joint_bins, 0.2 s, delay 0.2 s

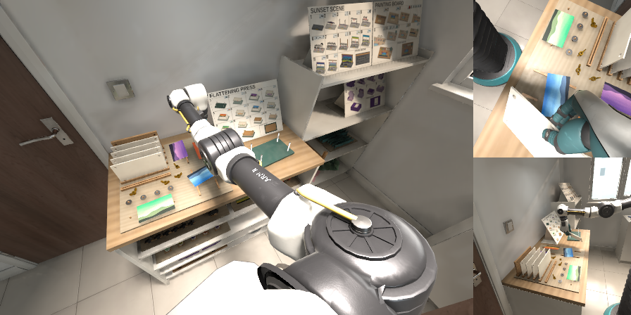R joints 67 9 29 5 -106 -70, 552 -350 178, -42 -49 -76, 26 74 -62, 0, tips 18 43 124, 17 56 126, 5 52 124, -10 43 56, -22 42 51. Torso joints 424. Base. Head -40 46. Camera 57 -56 707, 53 -44 -73, -64 -77 0

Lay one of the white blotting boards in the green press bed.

98 141 177 120 124 73 0 127 128 128 128 128 128 128 127 128 128 128 128 128 128 128 128 128 128 128 128 128
